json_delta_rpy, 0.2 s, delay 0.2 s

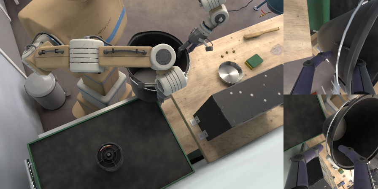R 437 -107 333, -20 30 -93, -51 78 36, 37, tips 0 -27 146, 0 27 147. L 433 126 249, -25 -46 -85, -40 -75 53, 0, tips 0 14 144, 0 -3 144. Camera 532 -463 1089, -16 36 -92, 85 53 5

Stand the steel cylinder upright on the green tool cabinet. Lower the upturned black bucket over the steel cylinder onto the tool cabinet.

{"right": {"position": {"x": -0.3, "y": 0.9, "z": -25.2}, "grip": 0.11, "thumb": {"thumb_x": 0.0, "thumb_y": -2.9, "thumb_z": 1.7}, "index": {"index_x": 0.0, "index_y": 4.6, "index_z": 2.5}}}
